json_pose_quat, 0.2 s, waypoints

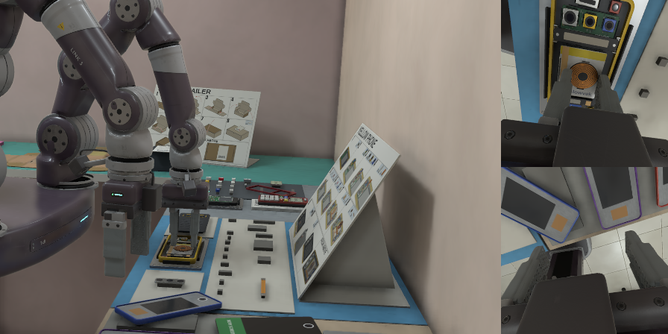R 354 -225 122, 0 0 -100, 0 -100 0, 94. L 332 170 31, 0 0 -100, 99 16 0, 31. Base. Camera 694 -1142 455, -17 97 -19, 98 18 5
{"right": {"position": [0.354, -0.225, 0.122], "rotation": [0.000, -1.000, 0.000, 0.001], "gripper": 0.094}, "left": {"position": [0.332, 0.170, 0.031], "rotation": [0.001, 0.647, 0.763, 0.000], "gripper": 0.031}, "base": [0.000, 0.000, 0.000]}

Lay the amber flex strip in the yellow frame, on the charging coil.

{"left": {"position": [0.347, 0.158, 0.036], "rotation": [0.001, 0.647, 0.762, -0.001], "gripper": 0.033}}
